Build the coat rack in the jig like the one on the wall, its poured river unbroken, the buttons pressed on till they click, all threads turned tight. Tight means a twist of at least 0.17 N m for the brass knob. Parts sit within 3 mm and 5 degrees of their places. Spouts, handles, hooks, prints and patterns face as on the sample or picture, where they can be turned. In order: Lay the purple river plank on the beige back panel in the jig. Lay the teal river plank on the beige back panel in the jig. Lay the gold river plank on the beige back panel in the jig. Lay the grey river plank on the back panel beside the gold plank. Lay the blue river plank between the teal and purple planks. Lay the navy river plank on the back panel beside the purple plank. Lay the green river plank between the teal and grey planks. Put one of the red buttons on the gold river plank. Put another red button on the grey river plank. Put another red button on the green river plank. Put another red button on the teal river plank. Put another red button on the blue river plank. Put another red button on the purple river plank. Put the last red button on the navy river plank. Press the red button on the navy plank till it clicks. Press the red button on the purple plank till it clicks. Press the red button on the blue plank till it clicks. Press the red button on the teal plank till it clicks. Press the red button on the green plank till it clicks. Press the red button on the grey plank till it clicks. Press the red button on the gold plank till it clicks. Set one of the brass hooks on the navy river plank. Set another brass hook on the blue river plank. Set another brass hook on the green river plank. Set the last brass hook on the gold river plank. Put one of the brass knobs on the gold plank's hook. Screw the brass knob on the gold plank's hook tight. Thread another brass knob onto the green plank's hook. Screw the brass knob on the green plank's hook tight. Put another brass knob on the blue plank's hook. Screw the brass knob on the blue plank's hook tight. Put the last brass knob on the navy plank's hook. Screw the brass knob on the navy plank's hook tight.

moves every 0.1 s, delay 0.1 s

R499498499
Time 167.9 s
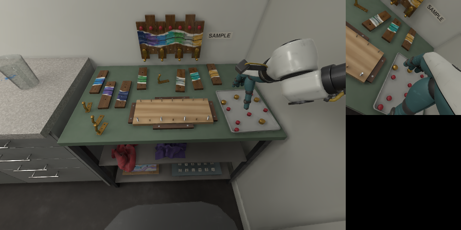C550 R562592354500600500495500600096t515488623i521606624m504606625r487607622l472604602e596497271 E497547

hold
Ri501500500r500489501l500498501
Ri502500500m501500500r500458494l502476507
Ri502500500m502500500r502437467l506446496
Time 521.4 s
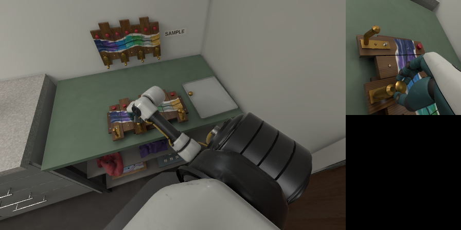C554 R456656357500600500408500539020t515527624i524561626m506563625r490543556l478542551e528629291 E452554

R500499499t501500500i500501500m500499500
Rt501498500i500502500m500502500
Rt501496500i500504500m500504500
Rt500490499i500514499m500511499r500499502l500499501
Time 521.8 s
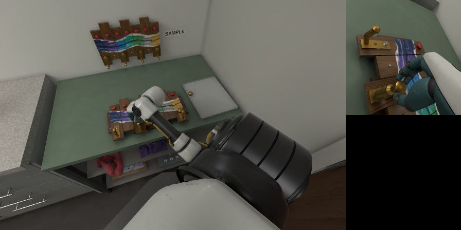C554 R456656357500600500408500539024t515525625i524564626m506565625r490543556l478542551e528629291 E452554

Rt500491500m500511500r500498506l501497503
Rt500495500m500507500r500499504l500499504
Ri499502500r500499503l501499503
Rt500501500r500499505l500501504
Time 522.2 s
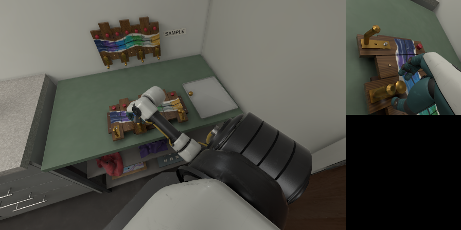C554 R456656357500600500408500539044t515517624i524577625m506575625r490541560l478540554e528629291 E452554

Rl501499504
R496499500500496500500r500500504l501499504
R490500502500489500500
R488500503500484500500
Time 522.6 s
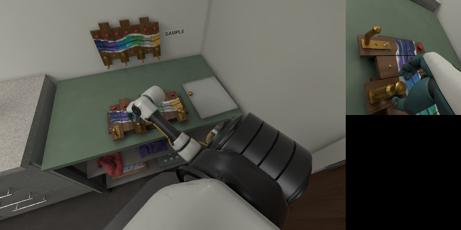C554 R454656357500600500406500533043t515518624i524576625m506575625r490540566l479539559e527628293 E452554

R490500501500482500500
R492499497500482500500
R493499492500482500500t498506500
R493499490500482500500t498508499
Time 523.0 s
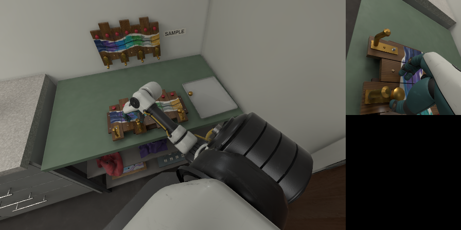C554 R451657356501600500400501508050t516511625i524576625m506575625r490540566l479539559e524627298 E452554

R492499490500482501500t499510499
R491499491500482501500t500513499
R490499492500481501500t500515499
R489498495500481501500t498517499
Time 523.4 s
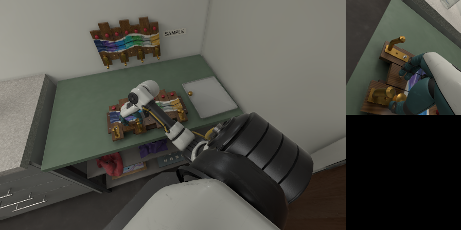C554 R449657353501600500401501485051t518509625i524576625m506575625r490540566l479539559e522626300 E452554

R490499498500482500500t495517498
R492499501500482500500
R495499503500481500500t491505499
R500499503500481500500t494499500
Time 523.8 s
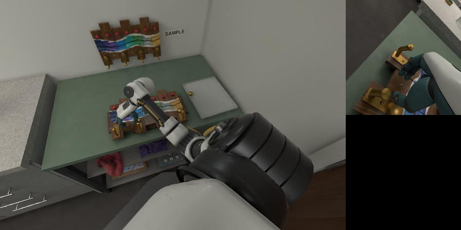C554 R446657352500600500410500457032t515528623i524576625m506575625r490540566l479539559e515623305 E452554

R503499503500482500500t496496501
R505499502500482500500t498494501
R507499501500482500500t499491501
R509499501500486500500t501489501
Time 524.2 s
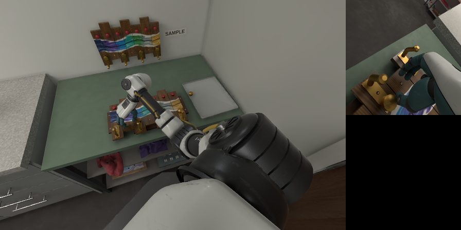C554 R448657354500600500424500435032t510529623i524576625m506575625r490540566l479539559e511619310 E452554

R511499502500493499500t503487502
R512499500t505486502
R512500497t507487502
R510500493t508491501
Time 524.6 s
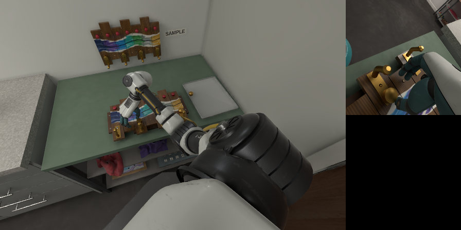C554 R451657354500600500429500430045t509515624i524576625m506575625r490540566l479539559e514619311 E452554

R507500490t509496501
R504499488t509501500
R500499488t508505500
R496499488t506509500
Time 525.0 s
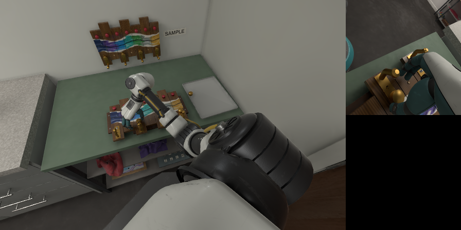C554 R453657351500600500429501430055t517506624i524576625m506575625r490540566l479539559e516621309 E452554

R492499490t503512500
R490499492t500515500
R488499496t496517499
R488499500t495517499
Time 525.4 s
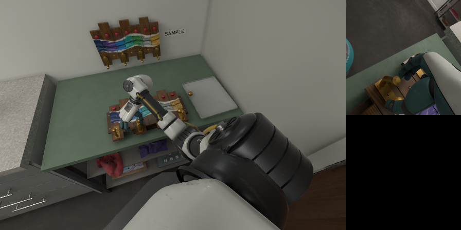C554 R450657349501600500428501430047t525514625i524576625m506575625r490540566l479539559e513621308 E452554

R488498504t493512499
R491499507t490506499
R496499509t489500500
R501499509t490495500
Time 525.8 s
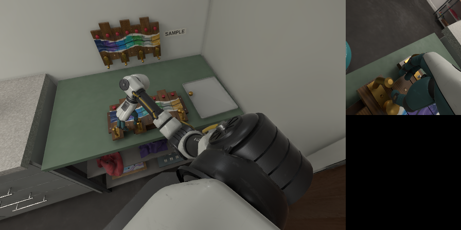C554 R448657351500600500428500430031t518529623i524576625m506575625r490540566l479539559e510620309 E452554

R504500509t492492501
R507500507t495489501
R509499504t498486502
R511500500t502485502
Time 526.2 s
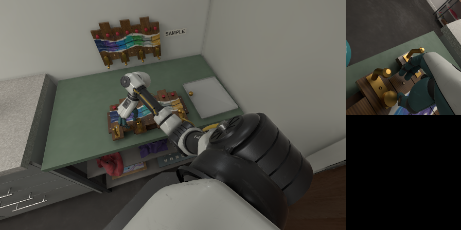C554 R449657354500600500429500430033t508527622i524576625m506575625r490540566l479539559e511619311 E452554

R512500497t505486502
R511499493t509490502
R507499490t511496501
R503499489t510501501
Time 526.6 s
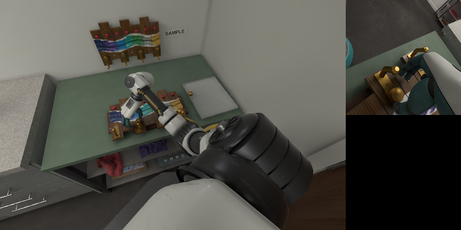C554 R453657352500600500429500430052t512509625i524576625m506575625r490540566l479539559e515620310 E452554

R499499489t507505500
R496499490t504507500
R493499491t501508500
R491499494t499509500
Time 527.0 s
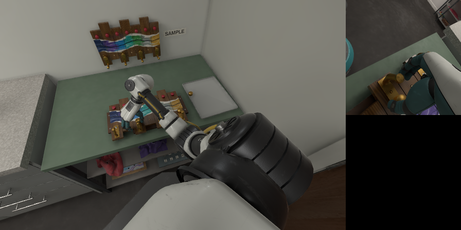C554 R452657350501600500428501430051t520510625i524576625m506575625r490540566l479539559e516621308 E452554

R489498497t496510499
R489498501t494510499
R490498504t492507499
R492498508t489504499
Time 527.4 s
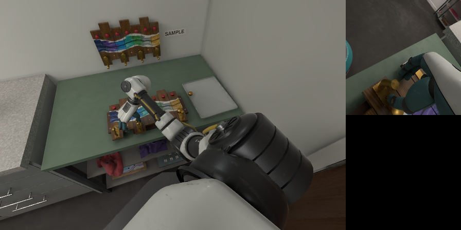C554 R449657349501600500428500431040t524521624i524576625m506575625r490540566l479539559e512621308 E452554

R496498511t488500500
R500499511t490495500
R504500510t493491501
R508500508t496489501
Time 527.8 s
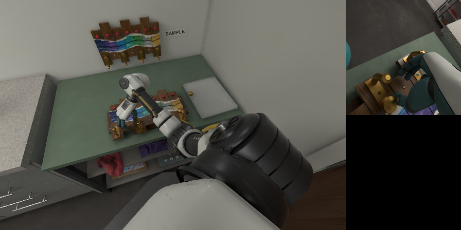C554 R448657353500600500428500430033t510528622i524576625m506575625r490540566l479539559e510619310 E452554

R510499505t500487502
R514499503t503487502
R519499504t507489502
R517499504t509494501
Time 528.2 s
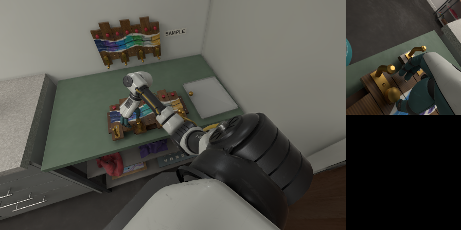C554 R452657355500600500428500430045t507515624i524576625m506575625r490540566l479539559e513619311 E452554

R509499502t506500500
Rt503504500
Rt501505500
hold
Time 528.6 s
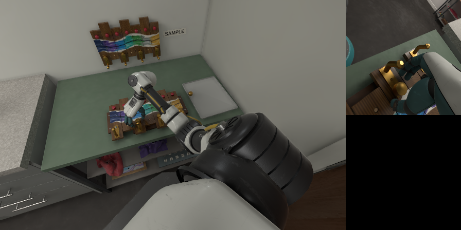C554 R455658356500600500428500430046t515515625i524576625m506575625r490540566l479539559e516619313 E452554

R499498499
R498498497
R497498495
R496498494
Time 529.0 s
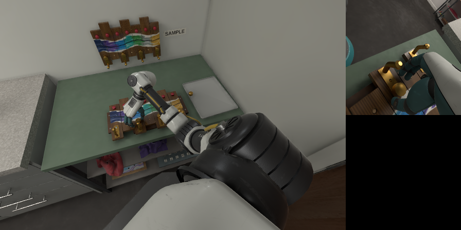C554 R454657355500600500428500430044t515517625i524576625m506575625r490540566l479539559e516619312 E452554

R496498494
R495498494
R495499494t500504499
R497499494t500506499
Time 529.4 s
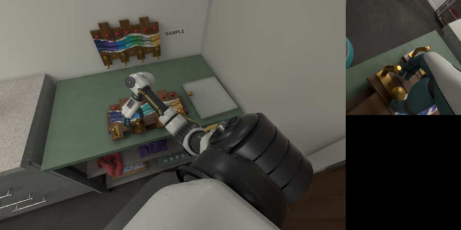C554 R453657354501600500428500430049t515512625i524576625m506575625r490540566l479539559e515619311 E452554

R500498493t500509499
R500498491t500511499
R499498490t501513499
R497498490t502514499
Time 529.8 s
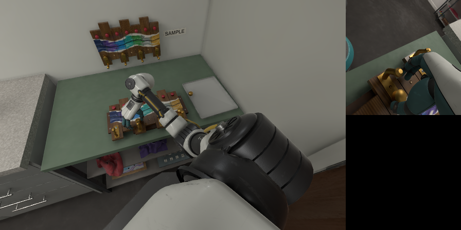C554 R453657351501600500428501431051t514510624i524576625m506575625r490540566l479539559e515620309 E452554

R495498491t501516499
R493498493t500517499
R492498494t497517498
R491498497t494513498
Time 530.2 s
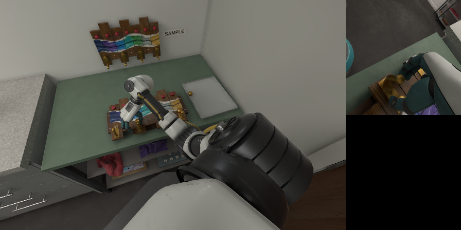C554 R451657349501600500428500431038t521523624i524576625m506575625r490540566l479539559e514621308 E452554

R492499500t493506499
R494499501t494500500
R495499502t496495501
R496499503t496493501
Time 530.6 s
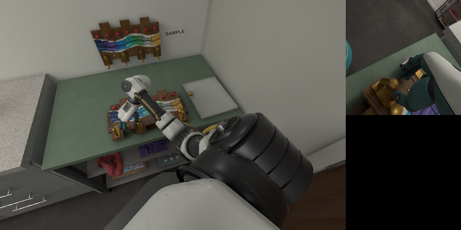C554 R449657349500600500428500431031t515530623i524576625m506575625r490540566l479539559e513621308 E452554

R497499504t497490501
R497499505t497488501
R499499506t498486501
R502499507t499485501
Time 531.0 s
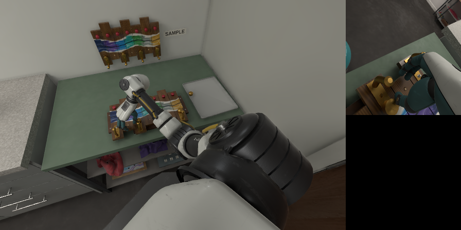C554 R447657351500600500428500430034t513527623i524576625m506575625r490540566l479539559e510620309 E452554

R505499507t500485502
R507499506t501483502
R507499504t503485501
R507500502t505487501
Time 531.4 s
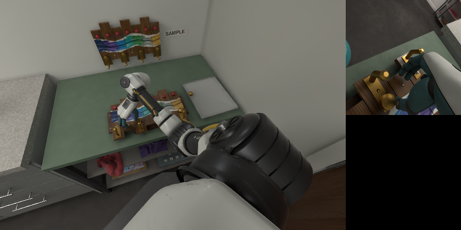C554 R449657354500600500428500430045t509516624i524576625m506575625r490540566l479539559e511619311 E452554

R508499500t507491501
R508499498t508496501
R507499496t509501500
R506499495t507505500
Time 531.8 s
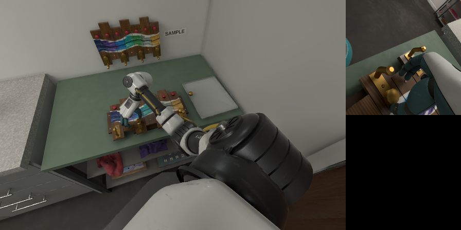C554 R451657354500600500428500430054t514506625i524576625m506575625r490540566l479539559e513619311 E452554

R505499494t506508500
R503499492t505510500
R502498491t504512500
R500498491t503514499
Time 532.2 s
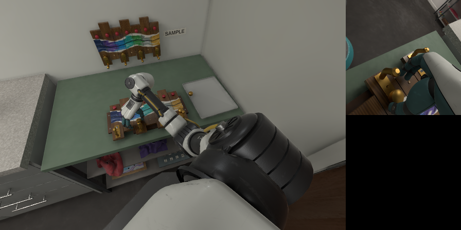C554 R453657352501600500428501430054t518507625i524576625m506575625r490540566l479539559e515620310 E452554

R498498491t502516499
R496498491t500517499
R494498492t497516499
R492498494t494514498
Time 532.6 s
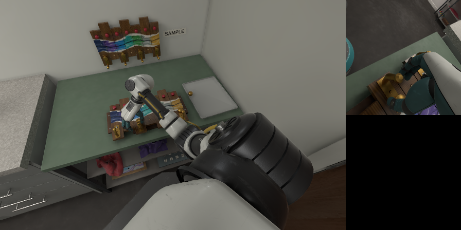C554 R453658350501600500428501431044t523516625i524576625m506575625r490540566l479539559e515621309 E452554

R492498496t492509498
R493499499t491504499
R494499500t493499500
R494499501t495496501
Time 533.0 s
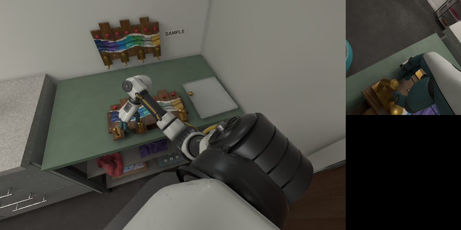C554 R450657349500600500428500431033t515528623i524576625m506575625r490540566l479539559e513621308 E452554

R495498501t497494501
R496498502t499492501
R497499504t500492501
R499499505t500491501
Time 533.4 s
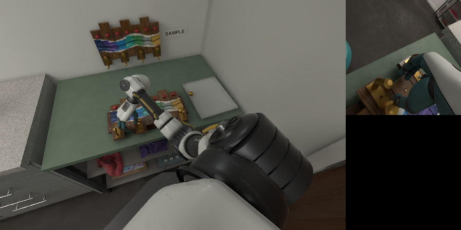C554 R448657350500600500428500430036t513525623i524576625m506575625r490540566l479539559e511620308 E452554

R501499506t500490501
R503499506t500490501
R504499506t501488501
R506499505t502487501
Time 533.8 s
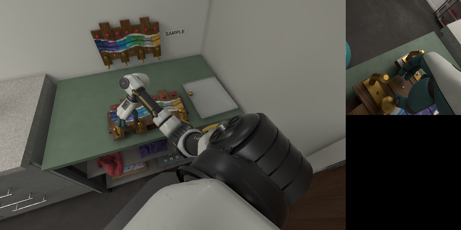C554 R448657353500600500428500430037t512523623i524576625m506575625r490540566l479539559e510619310 E452554

R508499503t504486501
R509499501t505488501
R509499499t507491501
R508499497t509495501
